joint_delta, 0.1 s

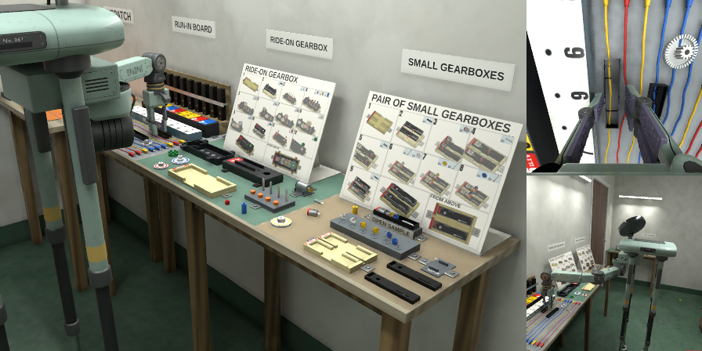R joints -80 94 90 60 86 92 110, 648 502 27, 0 0 -100, -100 0 0, 33. Torso joints 609. Base. Camera -325 -1261 628, 60 71 -37, 76 -65 -1

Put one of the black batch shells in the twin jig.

R502499501500503495498501 B500500500
